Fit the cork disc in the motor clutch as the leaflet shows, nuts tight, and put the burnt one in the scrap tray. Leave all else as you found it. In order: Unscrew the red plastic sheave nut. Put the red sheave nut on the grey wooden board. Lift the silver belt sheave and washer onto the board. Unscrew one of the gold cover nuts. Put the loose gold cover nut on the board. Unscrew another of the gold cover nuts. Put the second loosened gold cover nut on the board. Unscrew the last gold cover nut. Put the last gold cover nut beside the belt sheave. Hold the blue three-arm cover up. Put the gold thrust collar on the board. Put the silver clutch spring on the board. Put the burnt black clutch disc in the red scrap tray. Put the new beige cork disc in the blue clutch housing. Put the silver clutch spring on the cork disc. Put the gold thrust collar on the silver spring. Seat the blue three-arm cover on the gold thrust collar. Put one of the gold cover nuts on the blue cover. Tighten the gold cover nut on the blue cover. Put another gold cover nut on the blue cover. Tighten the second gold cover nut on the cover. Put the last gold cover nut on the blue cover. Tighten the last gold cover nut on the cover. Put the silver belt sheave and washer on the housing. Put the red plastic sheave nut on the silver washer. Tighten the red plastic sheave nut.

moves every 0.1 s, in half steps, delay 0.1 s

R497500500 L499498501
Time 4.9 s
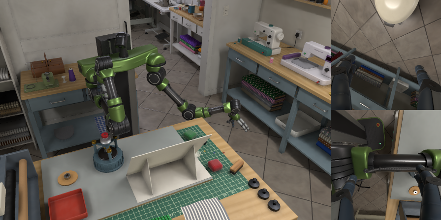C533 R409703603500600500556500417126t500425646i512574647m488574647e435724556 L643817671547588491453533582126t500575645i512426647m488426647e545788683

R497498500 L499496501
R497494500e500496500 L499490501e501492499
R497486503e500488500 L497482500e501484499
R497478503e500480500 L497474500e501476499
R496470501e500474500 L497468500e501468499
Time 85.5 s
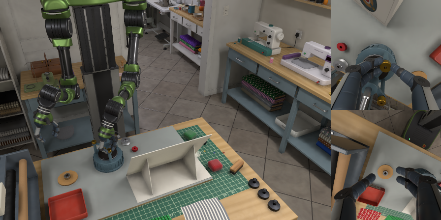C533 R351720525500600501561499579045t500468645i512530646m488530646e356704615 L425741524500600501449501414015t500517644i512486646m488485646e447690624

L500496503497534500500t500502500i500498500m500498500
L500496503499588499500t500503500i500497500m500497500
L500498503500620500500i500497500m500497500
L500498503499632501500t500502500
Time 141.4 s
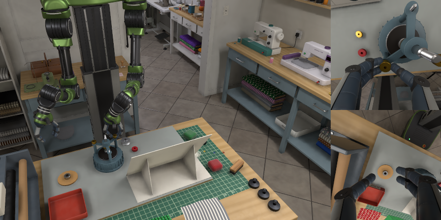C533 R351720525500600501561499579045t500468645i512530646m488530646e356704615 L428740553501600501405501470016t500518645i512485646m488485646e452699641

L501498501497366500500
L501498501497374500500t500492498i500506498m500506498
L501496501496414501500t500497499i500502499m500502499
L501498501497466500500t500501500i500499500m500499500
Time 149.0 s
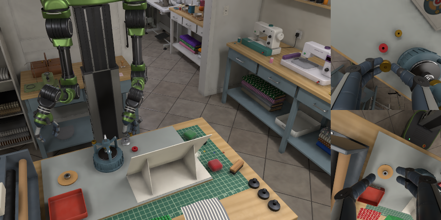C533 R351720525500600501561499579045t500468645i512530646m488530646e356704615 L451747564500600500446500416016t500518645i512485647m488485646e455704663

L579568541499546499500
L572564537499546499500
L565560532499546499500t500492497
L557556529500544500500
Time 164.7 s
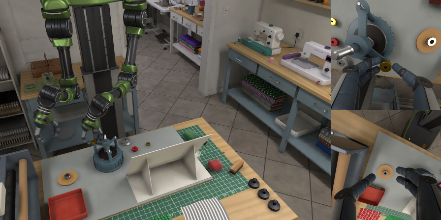C533 R351720525500600501561499579045t500468645i512530646m488530646e356704615 L401741541501600500407501463026t500523645i512480647m488480647e442693631

L500496506501634501500
L500496506501626501500t500496500m500505500
L500496506501588501500t500495500i500503500m500504500
L501496504503536500500t500497499i500502499m500502499
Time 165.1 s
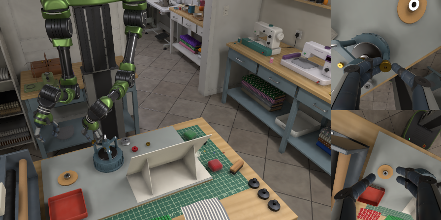C533 R351720525500600501561499579045t500468645i512530646m488530646e356704615 L401741541500600499410501543020t500520646i512483647m488483647e440684618

L501498504501468499500t500493498i500505498m500506498
L501498501501412499500t500491496i500508497m500508497
L501498501500378500500t500493497i500506498m500506498
L501498501499368501500m500507498
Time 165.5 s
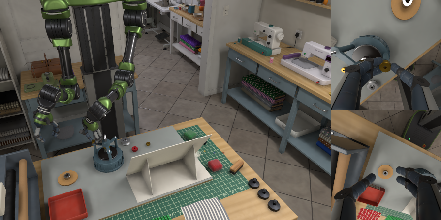C533 R351720525500600501561499579045t500468645i512530646m488530646e356704615 L401741541501600500408501538017t500518645i512485646m488484646e440685619

L501498501499366501500t500492497i500507498m500508497
L501498501499366501500t500490497
L501498501499366501500t500489496i500508497m500509497
L501498501497374500500t500492497i500506498m500506498
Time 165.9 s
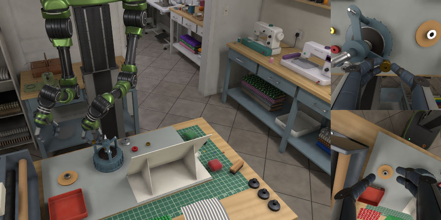C533 R351720525500600501561499579045t500468645i512530646m488530646e356704615 L401741541500600501409501458016t500518645i512486646m488485646e442693631

L501496501497414500500t500497499i500502499m500502499
L501496501497466500500t500501500i500499500m500499500
L500498503497534500500t500502500i500498500m500498500
L500498503499588499500t500504500i500497500m500497500
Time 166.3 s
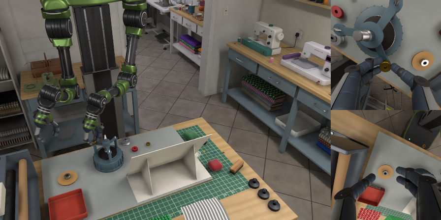C533 R351720525500600501561499579045t500468645i512530646m488530646e356704615 L401741541500600501446500416018t500519645i512484646m488483646e441696636

L500498503500620500500t500504500i500496500m500496500
L500498503499632501500
L498498504500634503500i500496500m500497500
L500498506500634503500t500497500i500504500m500504500
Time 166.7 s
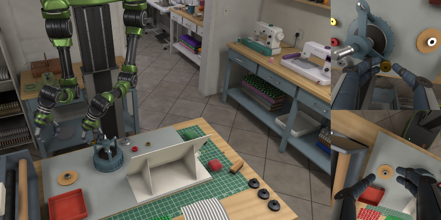C533 R351720525500600501561499579045t500468645i512530646m488530646e356704615 L401741541501600500407501463026t500523645i512481646m488480646e442693631

L500496506501634501500i500504500
L501496504501626501500t500496500m500505500
L501496504501588501500t500496500i500503500m500504500
L500496506503544500500t500496500m500500501
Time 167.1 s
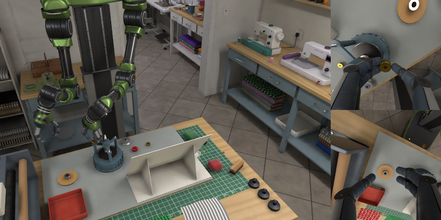C533 R351720525500600501561499579045t500468645i512530646m488530646e356704615 L401741541500600499410501543020t500520645i512483646m488483647e440684618

Lt500499499m500503499
Lt500495498i500505498m500506497
Lt500494498i500507498m500508497
L500498503500492500500t500494498i500508497
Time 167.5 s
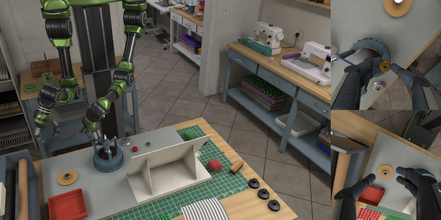C533 R351720525500600501561499579045t500468645i512530646m488530646e356704615 L401741542500600500420500559018t500518645i512483647m488483647e438681615

L501498501500454500500m500507498
L501498501500410500500i500507498
L501498501499378501500i500506498
L501498501499368501500
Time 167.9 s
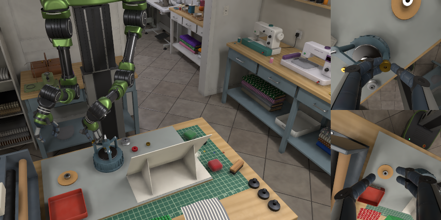C533 R351720525500600501561499579045t500468645i512530646m488530646e356704615 L401741541501600500407500538016t500518645i512485646m488484646e440685619

L501498501499366501500t500493498
L500498500499366501500t500492497i500506497m500507497
L501498501499366501500t500490497i500507498m500508497
L501498501499374501500t500492497i500506498m500506498
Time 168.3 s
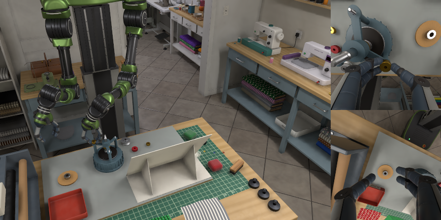C533 R351720525500600501561499579045t500468645i512530646m488530646e356704615 L401741541500600501410501457016t500518645i512485646m488485646e442693631

L500498500499414501500t500498499i500502499m500502499
L500498500497468500500t500501500i500499500m500499500
L500498503499536499500t500503500i500498500m500498500
L501498504499588499500t500504500i500497500m500497500
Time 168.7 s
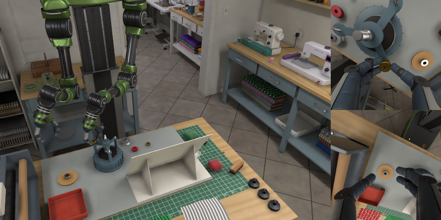C533 R351720525500600501561499579045t500468645i512530646m488530646e356704615 L401741541500600500446500416018t500518644i512484646m488483647e441696636

L500498503500620500500t500504500i500496500m500497500
L500498503500630503500i500497500m500497500
L498498504500634503500i500496500m500496500
L500496506500634503500t500498501i500504500m500504500
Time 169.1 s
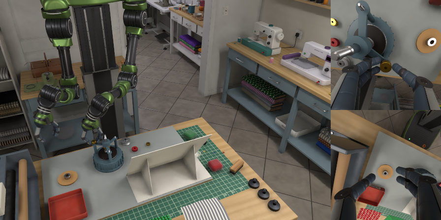C533 R351720525500600501561499579045t500468645i512530646m488530646e356704615 L402741541501600500407501463026t500523645i512480646m488480647e442693631

L500496506501634501500t500497501i500504500
L500496506501626501500t500497501
L500496506503588500500t500495500i500504500m500504500
L500496506503536500500t500497500i500500501m500501500
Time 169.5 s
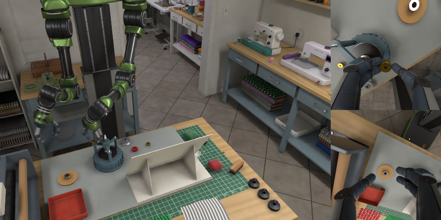C533 R351720525500600501561499579045t500468645i512530646m488530646e356704615 L401741541500600499410501543021t500521646i512483646m488483647e440685618

L501498504503468500500t500496498i500502499m500504498
L501498501500412500500t500493497i500506497m500507497
L501498501500380500500t500491496i500507497m500509497
L501496501499368501500
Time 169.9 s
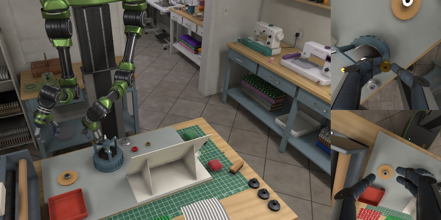C533 R351720525500600501561499579045t500468645i512530646m488530646e356704615 L401741541501600500407501538017t500518645i512485646m488484646e440685619

L501498501499366501500t500490496i500506498m500508497
L501498501499364501500i500507498m500509497
L501496501499366501500
L501496501497374500500t500492498i500505499m500506498
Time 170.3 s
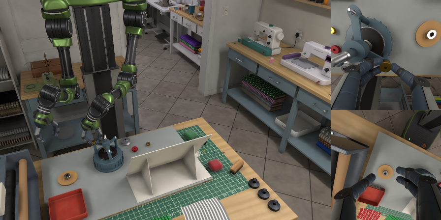C533 R351720525500600501561499579045t500468645i512530646m488530646e356704615 L401741541501600501409501458016t500518645i512485646m488485646e442693631

L501496501496414501500t500497499i500502499m500502499
L501496501496466501500t500501500i500499500m500499500
L500498503497536500500t500502500i500498500m500498500
L500498503499588499500t500503500i500497500m500497500
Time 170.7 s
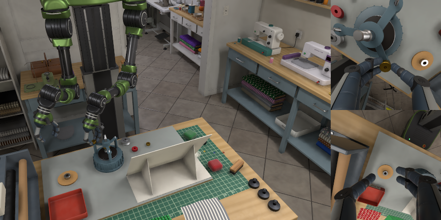C533 R351720525500600501561499579045t500468645i512530646m488530646e356704615 L401741541499600500447500415018t500519645i512484646m488483646e441696637

L500498503500620500500t500503500i500497500m500497500
L500498503500630500500t500503500
L500498503501634501500t500501500i500497500m500497500
L500498503501634501500t500497500i500503500m500504500
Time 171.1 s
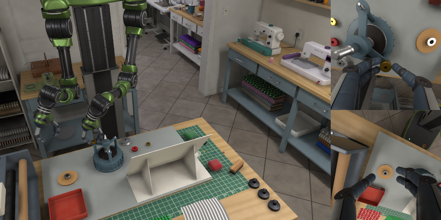C533 R351720525500600501561499579045t500468645i512530646m488530646e356704615 L401741541501600500407501463025t500522645i512481646m488480646e442693631

L500496506501634501500
L500496506501626501500t500496500
L500496506501588501500t500496500i500503500m500503500
L500496506501536501500t500499500i500501500m500501500
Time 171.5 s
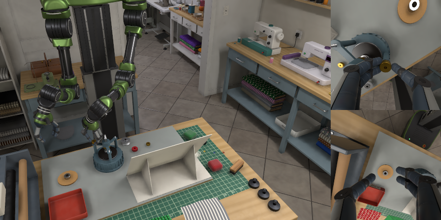C533 R351720525500600501561499579045t500468645i512530646m488530646e356704615 L401741541501600499410501543020t500520645i512483646m488483647e440684618

L501498504501468501500t500496498i500504499m500506498
L501498501500412500500t500492496i500508497m500509496
L501498501500380500500t500494498i500505498m500507497
L501496501500368500500t500494498
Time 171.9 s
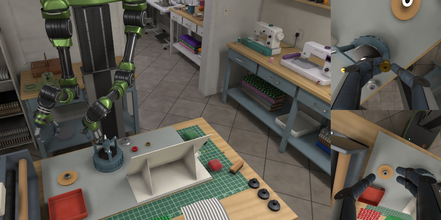C533 R351720525500600501561499579045t500468645i512530646m488530646e356704615 L401741541500600500407500538017t500518644i512485646m488484646e440685619

L501496501500366503500
L501498501499364501500t500492497i500505498m500507498
L501498501499366501500t500491497
L501496501497374500500t500493497m500506498
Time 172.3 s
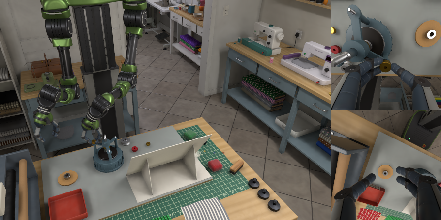C533 R351720525500600501561499579045t500468645i512530646m488530646e356704615 L401741541500600501409501457016t500518644i512485646m488485646e442693631

L500496500496414501500t500498499i500501499m500502499
L501496501497466500500t500501500i500499500m500499500
L500496503499536499500t500503500i500498500m500498500
L500498503499588499500t500504500i500497500m500497500
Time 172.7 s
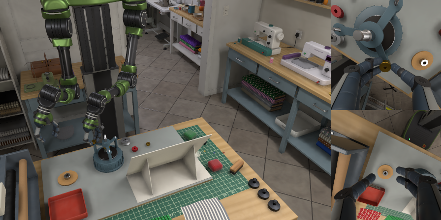C533 R351720525500600501561499579045t500468645i512530646m488530646e356704615 L401740541499600500447500415018t500519644i512484646m488483646e441696637

L500500503500620500500i500497500m500497500
L500498503499630501500i500496500m500496500
L500498503500634503500t500501501i500496501m500496500
L501498504500634503500t500498501i500503501m500504500
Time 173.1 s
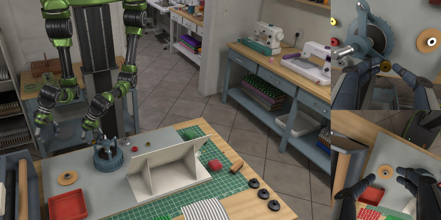C533 R351720525500600501561499579045t500468645i512530646m488530646e356704615 L401741541501600500407501463025t500523644i512481646m488480646e442693631

L500496506501634501500t500497501m500504500
L500496506501628501500t500496500i500505500m500504500
L500496506501588501500t500495500i500504500m500504500
L500496506503544500500t500498500i500501500m500500501
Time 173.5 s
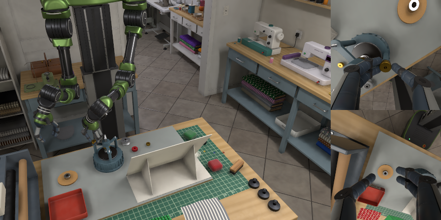C533 R351720525500600501561499579045t500468645i512530646m488530646e356704615 L401741541500600499410501543021t500520645i512483647m488483646e440684618

Lt500497499i500504499m500503499
Lt500493497i500508497m500507497
L503498503500500500500t500494497
Lt500493498i500508497m500507498
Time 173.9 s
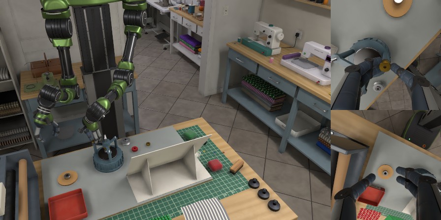C533 R351720525500600501561499579045t500468645i512530646m488530646e356704615 L401740542500600500420500559017t500517645i512484647m488484646e438681615

L501498504500492500500
L500498503500454500500
L501498501500410500500
L501498501500378500500
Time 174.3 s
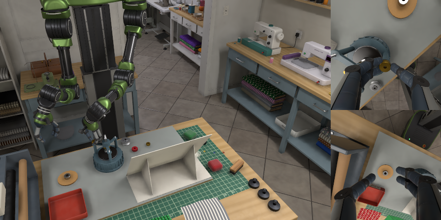C533 R351720525500600501561499579045t500468645i512530646m488530646e356704615 L401741542500600500411500546016t500518645i512485646m488484646e439683616

L501498501499368501500
L501498501499366501500t500492497
L501498501499366501500t500491497i500508498m500507498
L501498501497366500500t500490496i500509497m500508497
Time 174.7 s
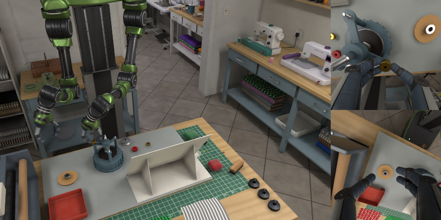C533 R351720525500600501561499579045t500468645i512530646m488530646e356704615 L401740541500600501406501467016t500518645i512485646m488485646e442691628

L503498500497374500500t500492497i500507498m500506498
L501498501497414500500t500497499i500502499m500502499
L501498501497466500500t500501500i500499500m500499500
L500498503499536499500t500502500i500498500m500498500
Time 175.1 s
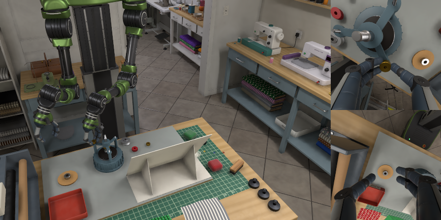C533 R351720525500600501561499579045t500468645i512530646m488530646e356704615 L401740541500600500446500416017t500518645i512485647m488484646e441696636

L500498503500588500500t500503500i500497500m500497500
L500498503500620500500t500504500i500496500m500496500
L500498503499630501500t500505500i500494500m500495500
L498498504500634503500t500502500
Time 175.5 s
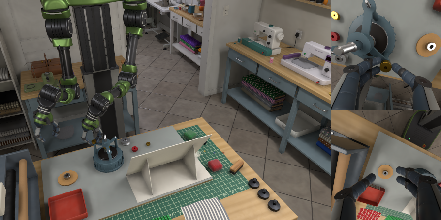C533 R351720525500600501561499579045t500468645i512530646m488530646e356704615 L402741541501600500411501454025t500522645i512481647m488480647e442694633

L498498504500634503500t500496500i500505500m500505500
L500496506501634501500t500496500i500505500m500505500
L501496504501626501500t500496500i500506500m500505500
L501496504501588501500t500496500i500504500m500504500
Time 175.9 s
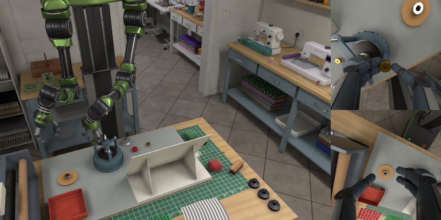C533 R351720525500600501561499579045t500468645i512530646m488530646e356704615 L401741541501600499406501534021t500520645i512482647m488483647e441687622

L501496504501536501500t500496500
L501498504501468499500t500498499i500503499m500503499
L501498501501412499500t500495497i500506497m500506497
L501498501500378500500t500493497i500506497m500507497
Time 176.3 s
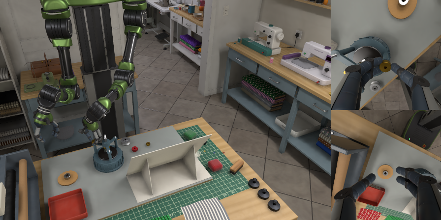C533 R351720525500600501561499579045t500468645i512530646m488530646e356704615 L401740541500600499411501546018t500519645i512485647m488484647e439683617

L500498503500368503500
L500496503499366501500t500491497i500505498m500507498
L501496501499366501500t500490497i500506498
L501496501499364501500i500507497m500508497
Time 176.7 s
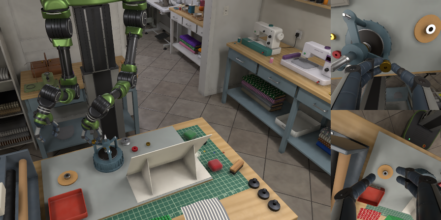C533 R351720525500600501561499579045t500468645i512530646m488530646e356704615 L401741541501600501405501468016t500519645i512486646m488485646e442691628

L501496501496372501500t500492497i500505498m500506498
L500496500496414501500t500498499i500502499m500502499
L500496500497468500500t500501500i500499500m500499500
L500496503499536499500t500503500i500498500m500498500
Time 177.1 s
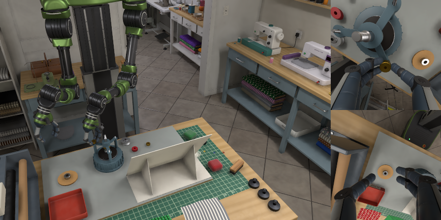C533 R351720525500600501561499579045t500468645i512530646m488530646e356704615 L402740541499600500446500416017t500519645i512485646m488484646e441696636

L500498503499588499500t500504500i500497500m500497500
L500498503500620500500t500504500i500497500m500497500
L500498503499630501500t500502500i500495500m500495500
L498498504500634503500i500495500
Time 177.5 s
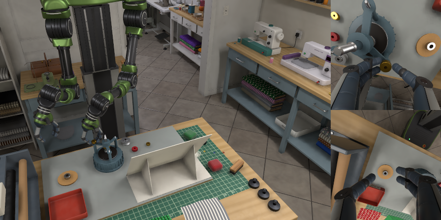C533 R351720525500600501561499579045t500468645i512530646m488530646e356704615 L401740541501600500411501454025t500523645i512482646m488481646e442694633

L500498506500634503500t500497500i500504500m500504500
L500496506501634501500i500504500m500504500
L501496504501626501500t500497500m500505500
L501496504503588500500t500497501i500503500m500504500
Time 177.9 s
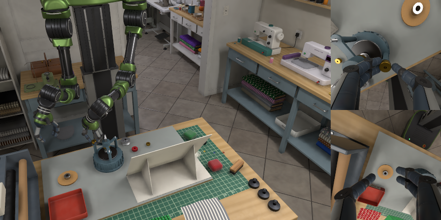C533 R351720525500600501561499579045t500468645i512530646m488530646e356704615 L401741541500600499406501534022t500521645i512483646m488482646e441687622

L501498504503536500500t500497500
L501498504500466500500t500496500m500499500
L501498501500412500500t500498499m500503499
L501498501500380500500t500494498i500504499m500507498
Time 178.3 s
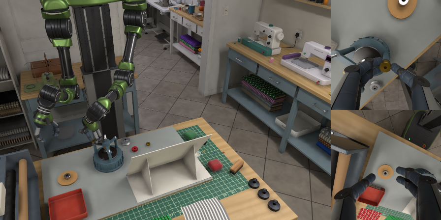C533 R351720525500600501561499579045t500468645i512530646m488530646e356704615 L401740541500600499411500546018t500519645i512484646m488483647e439683616

L501498501501368501500t500490496i500507497m500510496
L501498501499364501500i500508497
L501498501499364501500t500489496m500509497
L501498501497364500500
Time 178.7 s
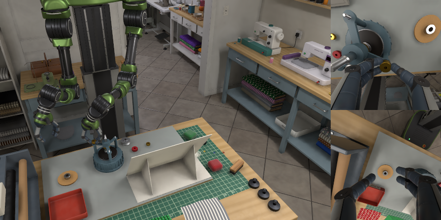C533 R351720525500600501561499579045t500468645i512530646m488530646e356704615 L401740541501600501406501467016t500518645i512486646m488485646e442691628

L501498501497374500500t500492497i500505498m500507498
L500496500496414501500t500497499i500502499m500502499
L501496501496468501500t500501500i500499500m500499500
L500498503497536500500t500503500i500498500m500498500
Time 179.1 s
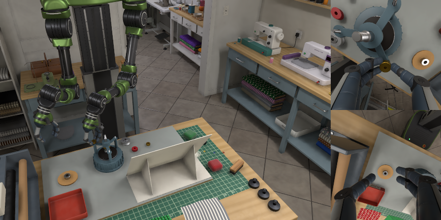C533 R351720525500600501561499579045t500468645i512530646m488530646e356704615 L402740541500600500446500416017t500518645i512485646m488484646e441695636

L500498503500588500500t500504500i500497500m500498500
L498498504500620500500t500504500i500497500m500497500
L500498503500630500500
L498498504499634501500i500496500m500496500
